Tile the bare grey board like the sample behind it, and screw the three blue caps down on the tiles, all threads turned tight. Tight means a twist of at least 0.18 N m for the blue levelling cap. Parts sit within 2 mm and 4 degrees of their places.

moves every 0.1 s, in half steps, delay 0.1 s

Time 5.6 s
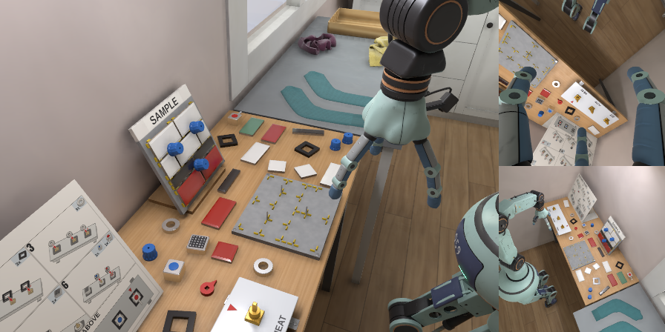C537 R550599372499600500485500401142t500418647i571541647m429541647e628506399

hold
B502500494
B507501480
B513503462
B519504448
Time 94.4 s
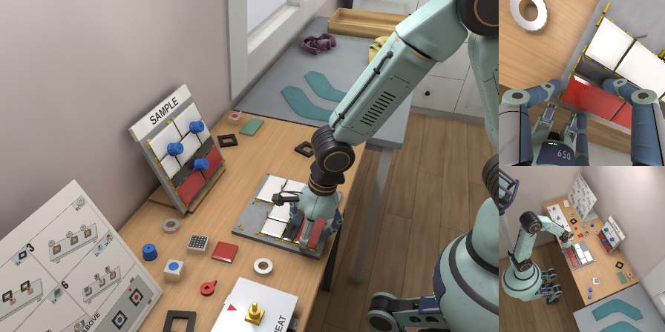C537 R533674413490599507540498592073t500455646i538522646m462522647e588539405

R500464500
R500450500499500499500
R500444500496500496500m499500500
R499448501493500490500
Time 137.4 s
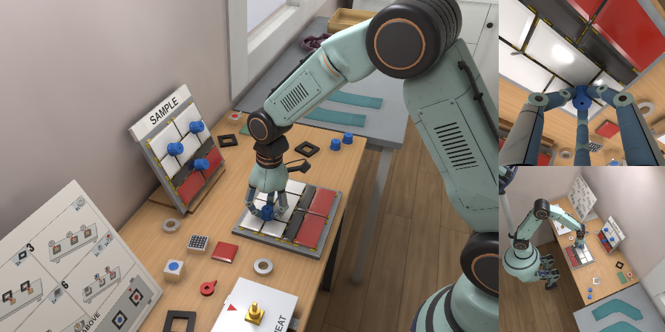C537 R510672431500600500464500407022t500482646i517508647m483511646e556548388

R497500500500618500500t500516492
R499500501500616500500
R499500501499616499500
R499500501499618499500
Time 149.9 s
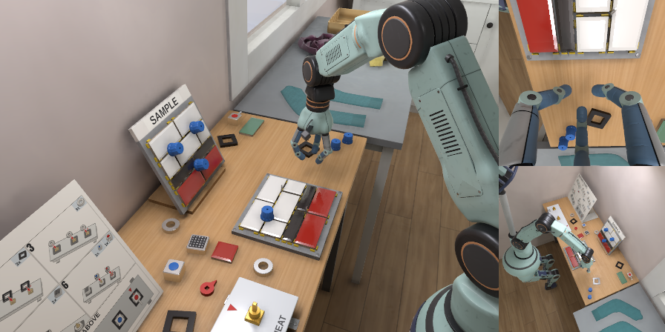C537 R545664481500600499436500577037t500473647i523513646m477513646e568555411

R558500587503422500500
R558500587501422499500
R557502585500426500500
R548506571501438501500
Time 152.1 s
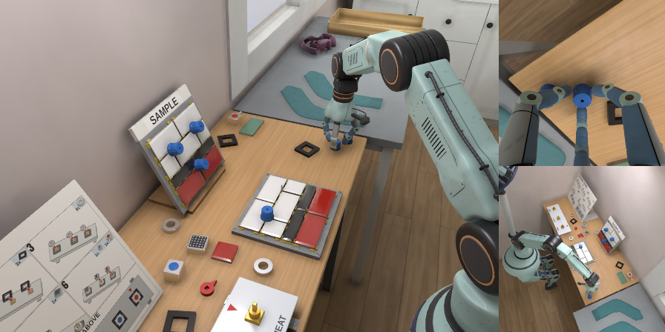C537 R568677513501600500401501488037t500473647i523513646m477513646e578577434

hold
Rt500505500i496498500m504498500
hold
Rt500505500i496498500m504498500
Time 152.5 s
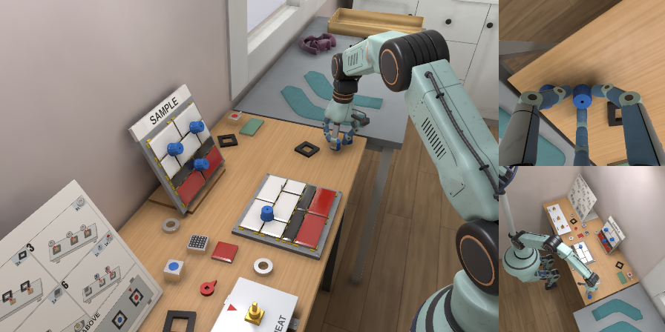C537 R568677513501600500401501488034t500476647i521512647m478512646e578577434

Rt500505500i496498500m504498500
Rt500501500i498499500m501499500
Rt500506497i492495496m508495496
Rt500511495i486492493m514492493
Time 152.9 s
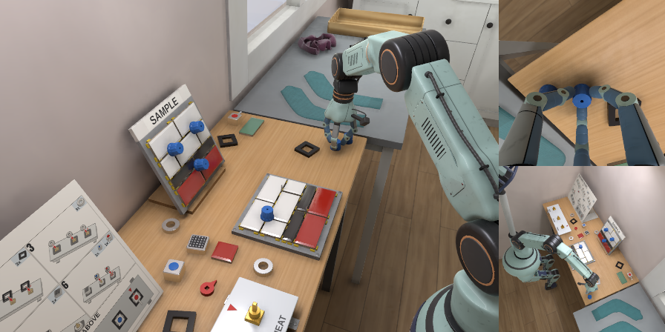C537 R568677513501600500401501488027t500479647i518511647m481511647e578577434

Rt500513494i483490491m517490491
hold
hold
R500496500i485491492
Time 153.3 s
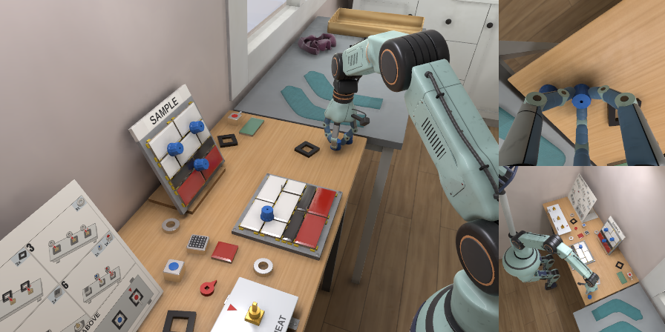C537 R568677513501600500401501488023t500480646i516510646m483510646e578577434

R500492500
R500484500
R500476500
R497468497500498500500
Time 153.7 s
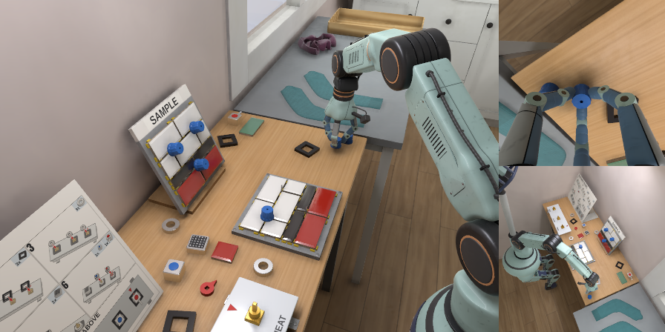C537 R568675513500600500401500488023t500480646i516510646m483510646e578576434

R494462492499492501500
R483462478499480501500
R470466462500466500500
R452472443500450500500
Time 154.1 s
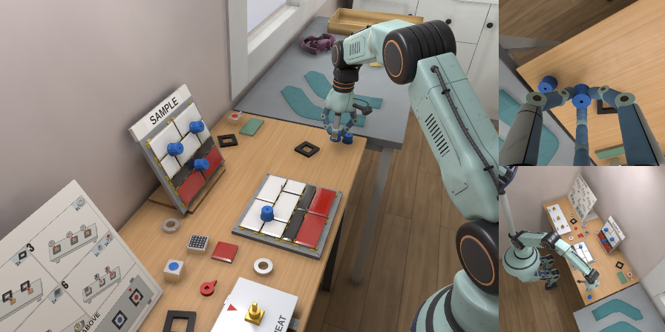C537 R565667510500600500403500477023t500480646i516510646m483510646e578572431

R441480429500438500500
R436490422500432500500
R433496419500428500500t500513494i486490492m515491492
R433498419499426501500
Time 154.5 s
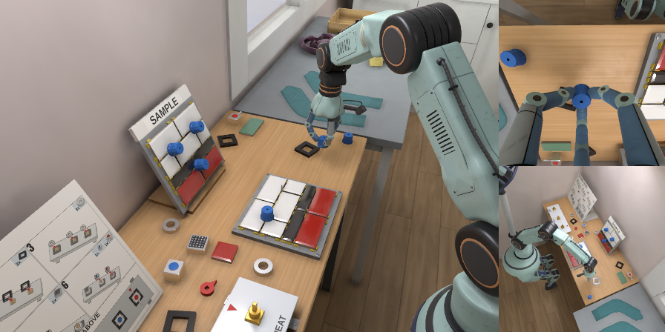C537 R552663494500600500424500435023t500480646i516510646m483510646e572561420

R433498419499426501500
R433500419500426500500
R433500419500426500500
R433500419499428501500
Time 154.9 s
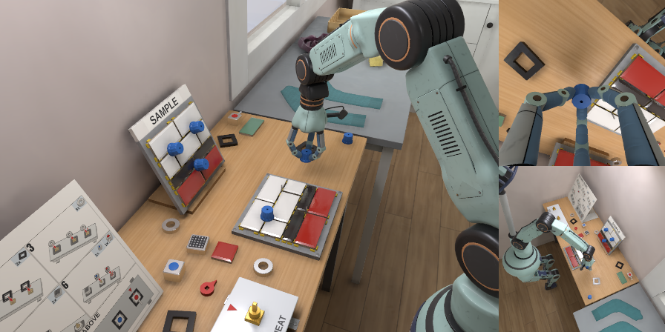C537 R537663476500600501471501404023t500480646i517509646m483510646e566554409

R436500422499430501500
R444500432499438501500
R454502444500450500500
R470510462500466500500
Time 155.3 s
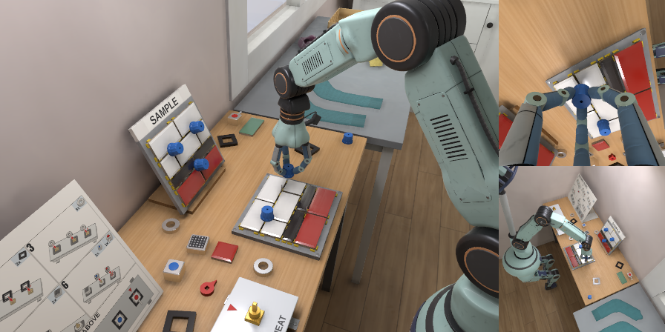C537 R524663460500600500520500402023t500480646i517509646m483510646e562550400

R481516479499480501500
R493518490
R499514499
R500508500
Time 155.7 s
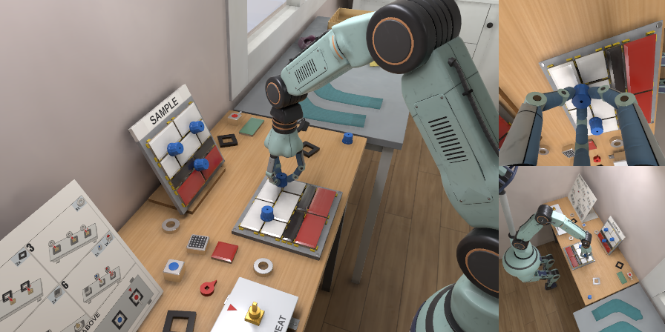C537 R520666456500600500533500406023t500480646i517509646m483510646e560550398

hold
R500502500
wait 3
R503498500
R504500499
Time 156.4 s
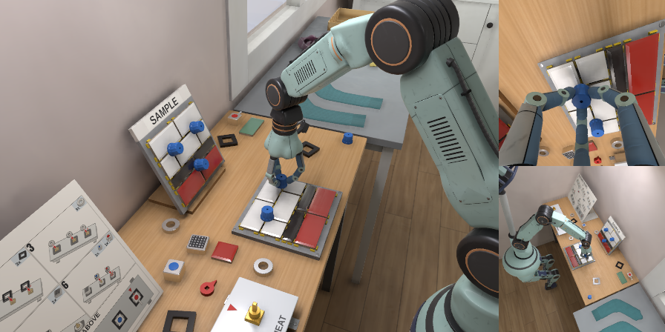C537 R520667456500600500533500406023t500480646i517509646m483510646e559551399

R503506497i486490492m514490492
R501510499
R500512500
R499512501
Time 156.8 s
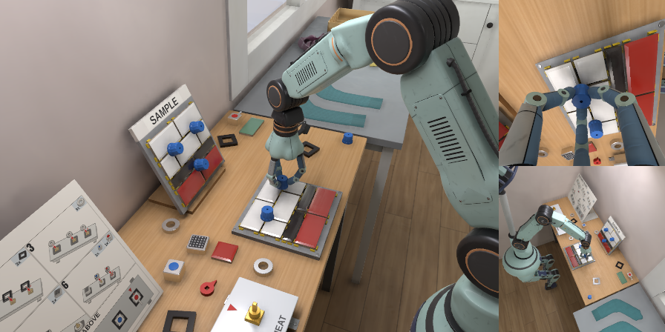C537 R521668456500600500533500406023t500480646i517509646m483510646e559551399

R500510500
R500508500
R500506500
R500504500
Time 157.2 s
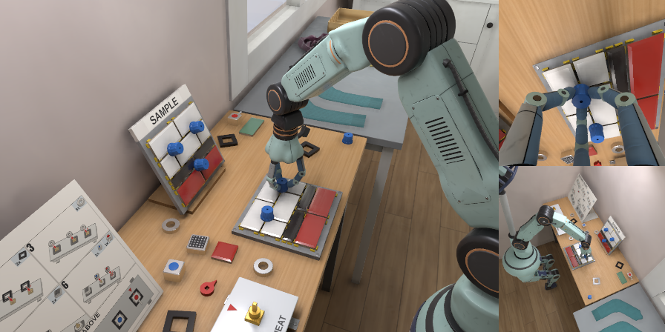C537 R521670456500600500533500406023t500480646i517510646m483510646e559552400

hold
hold
R500502500499524499500t500514493i484488491m516489491
R500502500499552499500t500515493i484488490
R501502501500582500500
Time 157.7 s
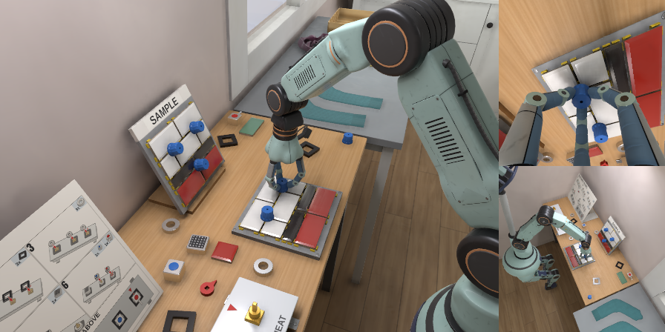C537 R520670456500600500521500402023t500481646i517509646m483510646e559552400

R501502501500606500500m516488490
R500502500499616499500
R500502500499618499500
R501502501500620497500
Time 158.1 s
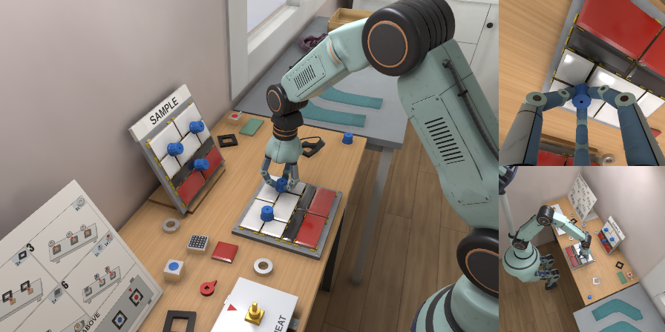C537 R520670456500600500446500416023t500481646i517509646m483510645e559552400

R501502501500618497500
R501502501500616500500
R501502501500618500500
R501502501500618500500
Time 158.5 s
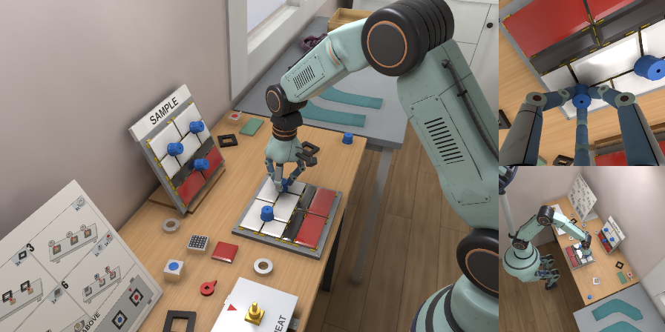C537 R520671456500600500401500489023t500481646i517509646m483510645e558552400

R503502500500620500500
R503502500500616500500
R503502500499618499500
R501502499499618499500
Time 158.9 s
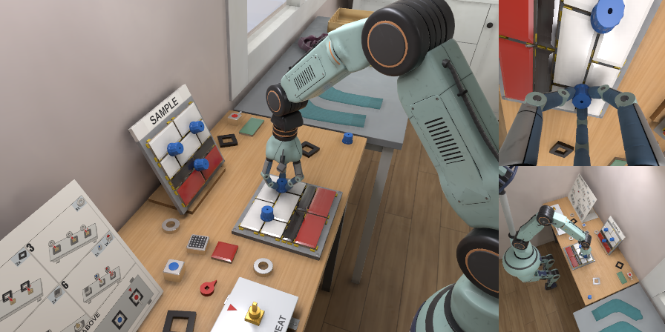C537 R520671456500600500429500570023t500481646i517509646m483510645e558552400

R501502499500616500500
R501502499500616500500
R501502499499618499500
R500502500499618499500
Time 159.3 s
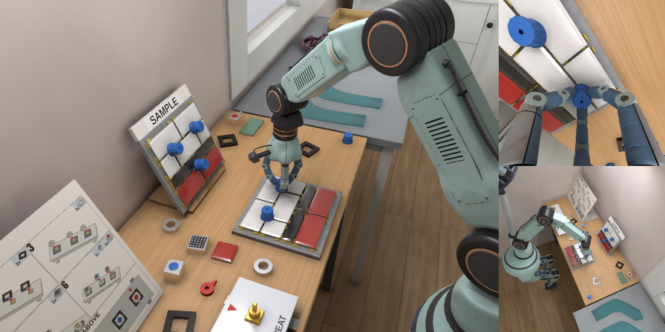C537 R520671456500600500509500600023t500481646i517509646m483510645e558552400

R500502500501620499500i483489490m515487491
R501502499501618499500
R500502500500618500500
R500502500499618499500
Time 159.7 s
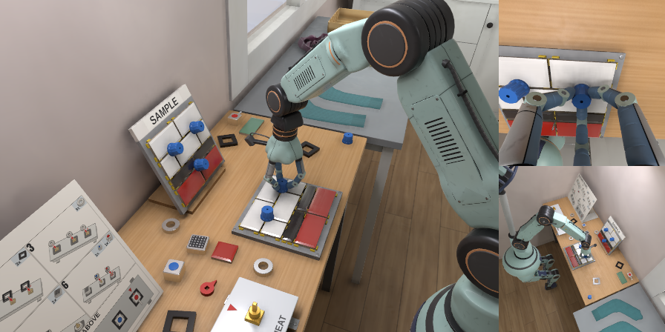C537 R521671456500600500583500556023t500481646i517509645m483510645e558552400

R500502500499618499500
R500502500500618500500
R500500500501612499500
R500502500500592497500
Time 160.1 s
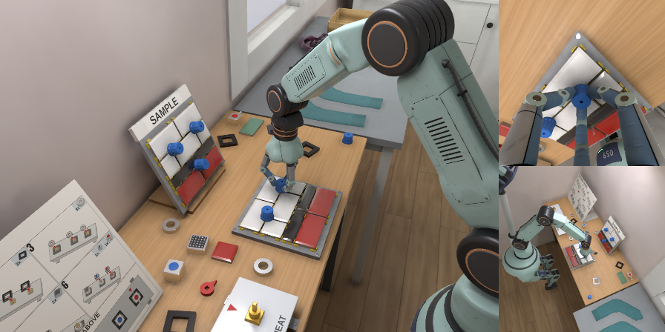C537 R521671456500600500596500471023t500480646i517509645m483509646e558552400

R500502500500566500500
R500500500500536500500
hold
hold
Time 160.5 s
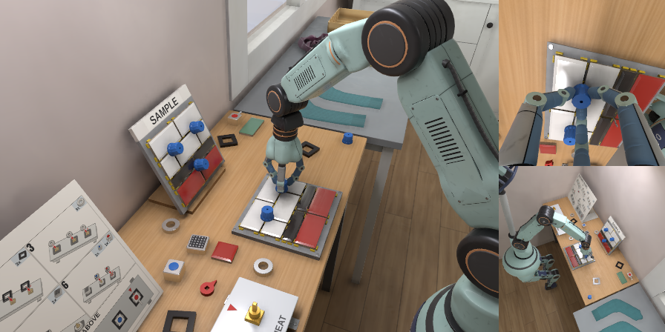C537 R521671456500600500576500434023t500480646i517509645m483509646e558552400

hold
Rt500508497i492494496m508493496
Rt500501500i499500500m501500500
Rt500498500i502501500m498501500
Rt500496500i503502500m497502500
Rt500493500i506503500m494503500
Rt500492500i507504500m493504500
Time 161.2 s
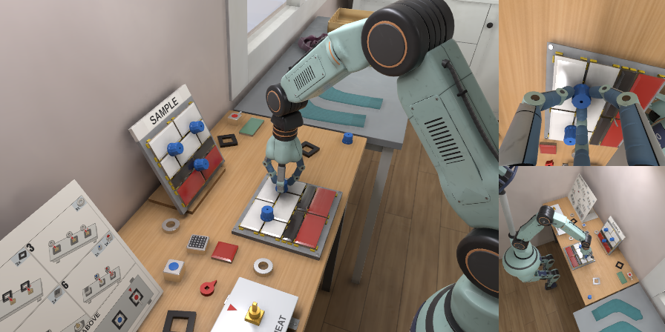C537 R521671456500600500576500435029t500477646i519511646m480511646e558552400

Rt500495500m495503500
hold
R500500500500488500500
R500500500500466500500i500500501m500500501
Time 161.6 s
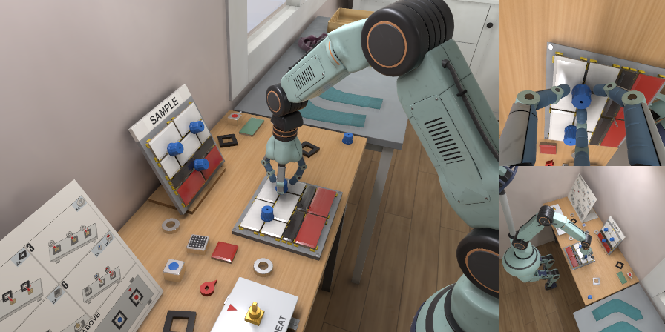C537 R521671456500600500576500436042t500471646i525514646m475514646e558552400

R500500500500440500500
R500500500499414501500
R500500500499396501500
R500500500501390501500
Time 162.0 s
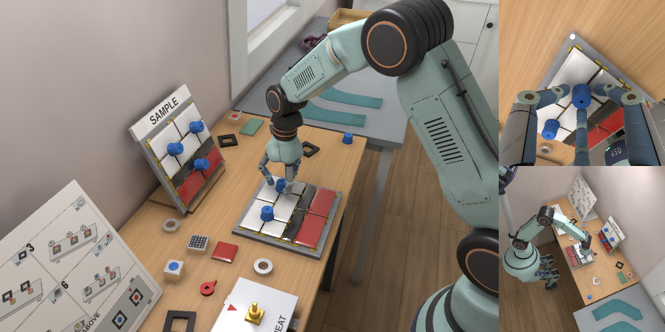C537 R521671456500600499598500482042t500471646i525514647m475514647e558552400

R500500500501392501500
R500500500500392500500
R500500500500392500500
R500500500499392501500
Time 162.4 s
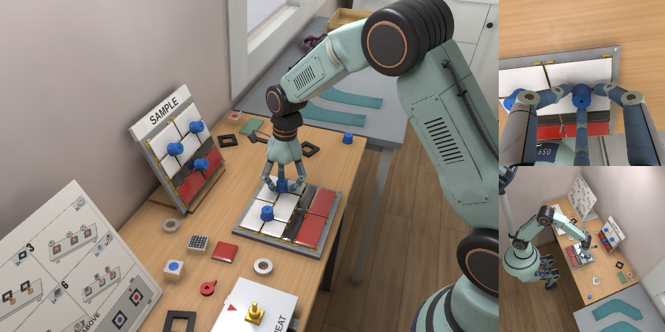C537 R521671456500600500580500560042t500471646i525514647m475514647e558552400

R500500500499392501500
R500502500500390500500
R500500500501392501500
R500500500499392501500
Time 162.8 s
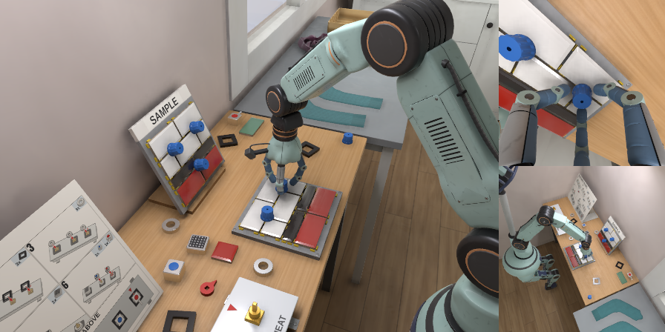C537 R521671456500600500511500599042t500471646i525514647m475514647e558552400

R500500500500390500500
R500500500500392500500
R500500500500392500500
R500500500500392500500
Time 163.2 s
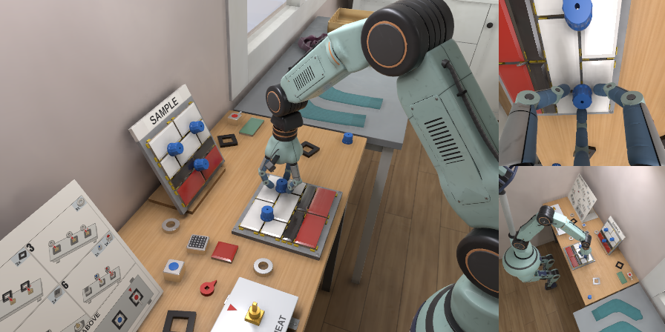C537 R521671456500600500435500576042t500471646i525514647m475514647e558552400

R500500500499392501500
R500500500499392501500
R500500500501390501500
R500500500501392501500
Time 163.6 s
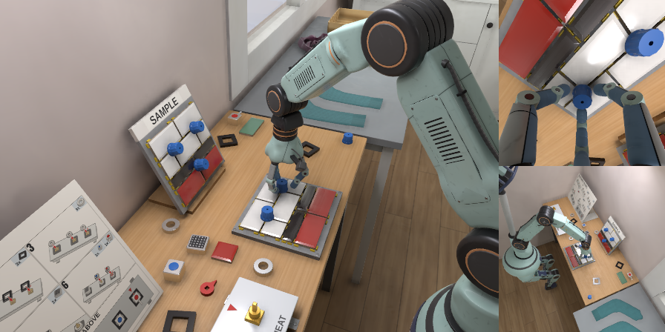C537 R521671456500600500400500505042t500471646i525514647m475514647e558552400

R500500500500392500500
R500500500500392500500
R500500500500392500500
R500500500500392500500
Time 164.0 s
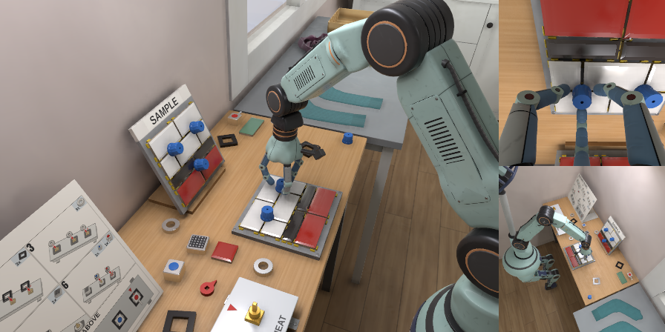C537 R521671456500600500429500430042t500471646i525514647m475514647e558552400

R500500500500394500500
R500500500500392503500
R500500500500404503500t500504501i495497500m505497500
R500500500500426500500
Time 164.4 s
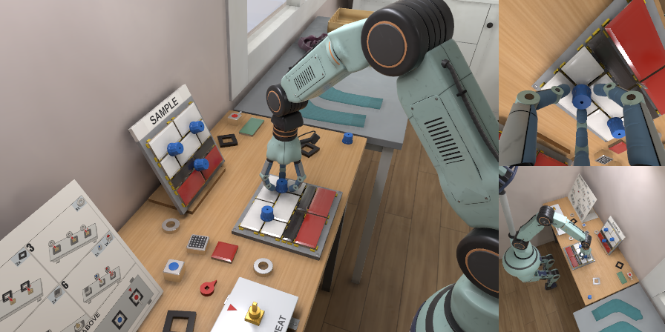C537 R521671456500600500500500400042t500471646i525514647m475514647e558552400

R500500500500452500500t500505500i495497500m505497500
R500500500500480500500t500506500i495497500m505497500
Rt500506500i495497500m505497500
Rt500506500i495497500m505497500
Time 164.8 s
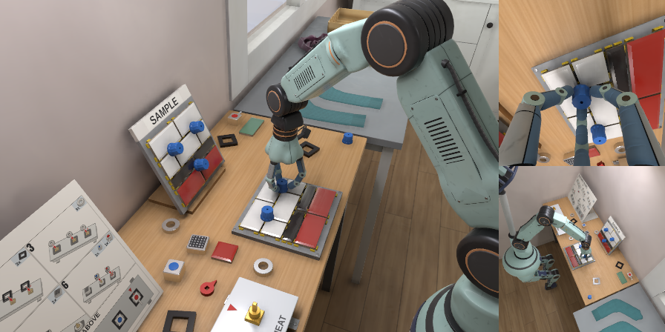C537 R521671456500600500529500404029t500478647i519511647m481511647e558552400

R500500500500514500500t500502499i498499499m502499499
R500500500500536500500t500507496i491495495m510495495
R500502500500566500500t500513493i483491490m517490490
R500500500501594499500t500517492i478489487m521487487
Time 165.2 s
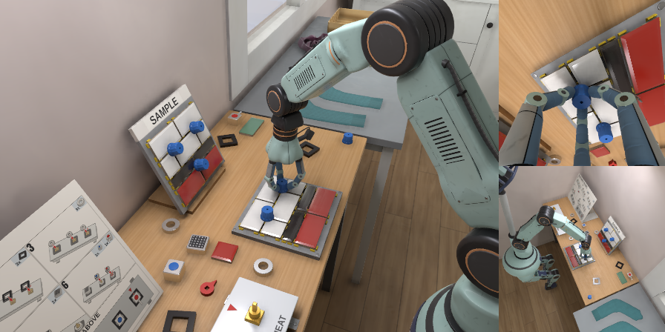C537 R521671456500600500511500401024t500480646i518509647m483511647e558552400

R500500500501610499500
R500500500500616500500t500515493m520486488
R500498500500616500500i479490488
R500498500499618499500
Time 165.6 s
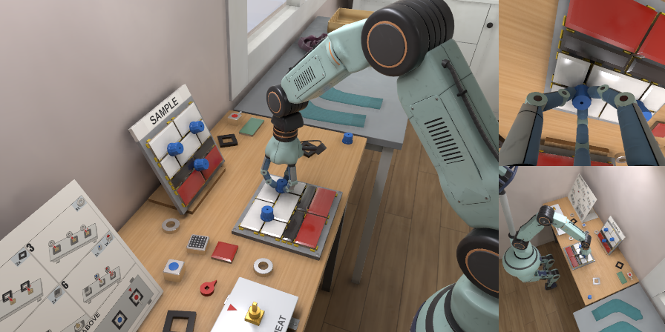C537 R521671456500600500434500425023t500481646i517509646m483511646e558552400

R499500501499616499500
R500500503500616500500
R501498501500616500500
R501498501500616500500i478491488m519486488
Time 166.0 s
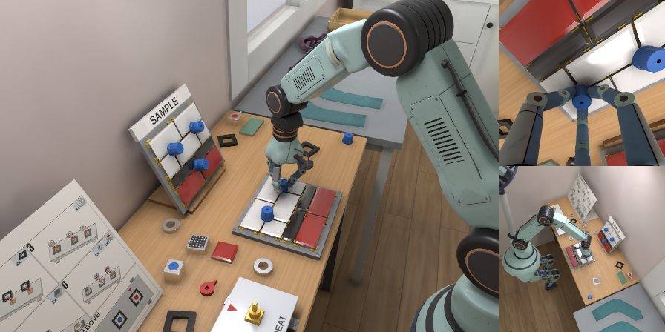C537 R520671456500600500400500502023t500481646i517509646m484511646e558552400

R501500501499618499500
R501500501499616499500
R501498501499618499500
R501498501501618499500
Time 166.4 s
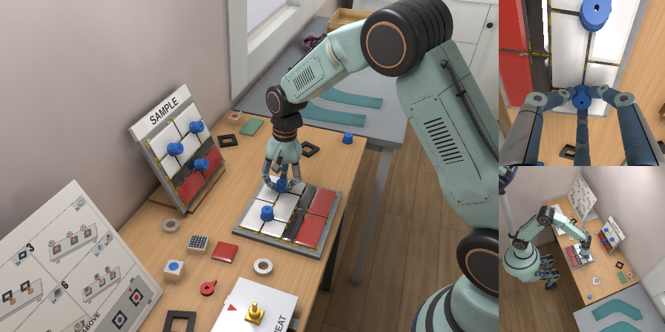C537 R520671456500600500439500579023t500481646i517509646m484511646e558553400

R501500501501616499500i478492488m519485488
R503500500500616500500
R503498500500618500500
R503498500499616499500
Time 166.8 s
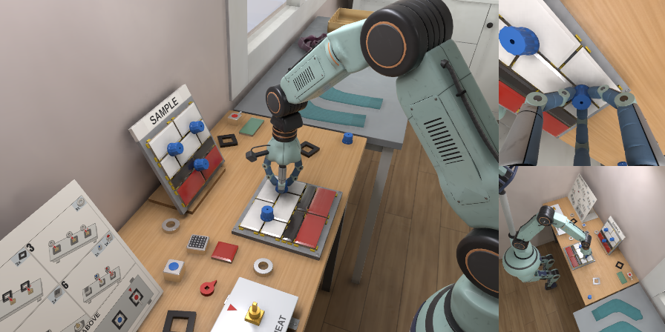C537 R520671456500600500521500598023t500481646i517509646m483510646e558552400

R503500500499616499500
R503500500500616500500
R501498499500618500500
R501498499499618499500
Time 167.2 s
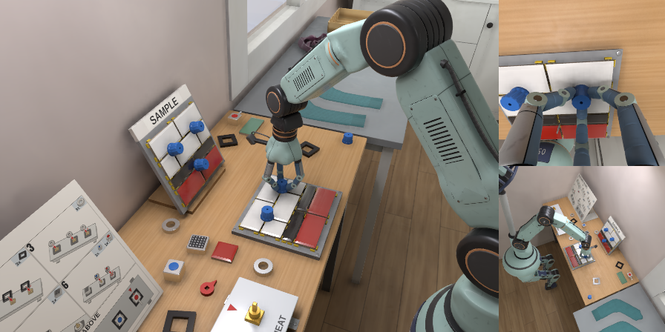C537 R520671456500600500589500546023t500481646i517509646m483510646e558553400

R501500499499618499500
R501500499501616499500
R501498499501604499500
R501498499500580500500
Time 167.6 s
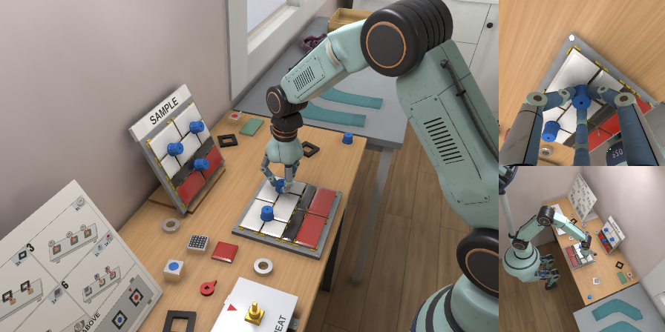C537 R521672456500600500592500462023t500481646i517509646m483510646e558553400

R500498500500552500500
Ri478493489m519486488
R499498499500504500500
hold
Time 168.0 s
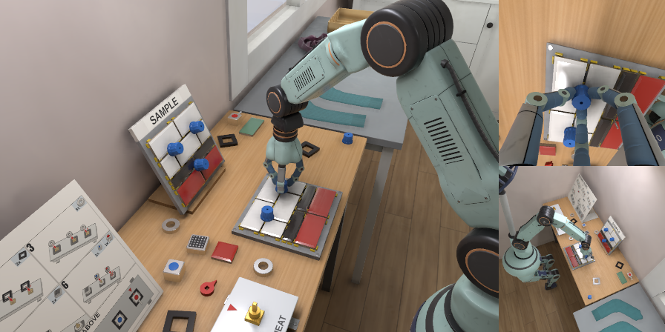C537 R521672456500600500576500435023t500481646i516510646m483510647e558553400

hold
Rt500508497i489496495m510493495
Rt500501500i500499500m501500500
Rt500498500i502501500m498501500
Rt500496500i503502500m497502500
R500500500t500492499i507504499m493504499
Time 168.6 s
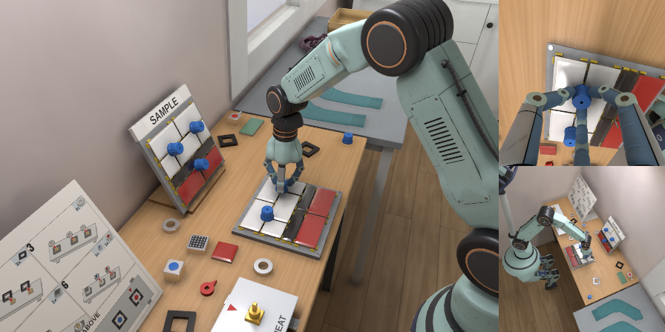C537 R521671456500600500576500435027t500479647i518511647m481511647e558552400

Rt500491500i507505500
Rt500495500i506503500
Ri502501500m498501500
R500500500500488500500
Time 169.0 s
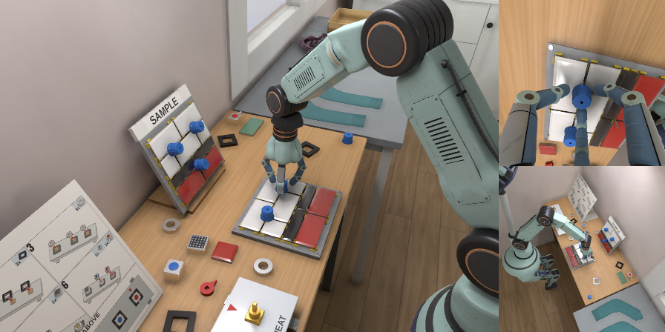C537 R521671456500600500576500435042t500471646i525515646m475514646e558552400

R500500500500464500500
R500500500500434500500
R500500500500406500500
R500500500500390500500
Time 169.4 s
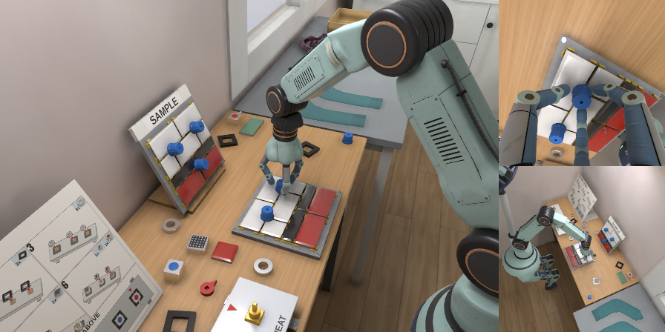C537 R521671456500600500594500467042t500471646i525515646m475514646e558553400

R500500500500384500500
R500500500499384501500
R500500500499386501500
R500500500501384501500
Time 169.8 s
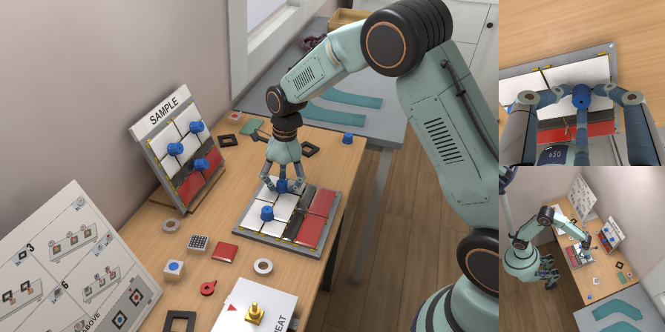C537 R521671456500600500586500550042t500471646i525515646m475514646e558553400

R500500500501384501500
R500500500500384500500
R500500500500384500500
R500500500499384501500
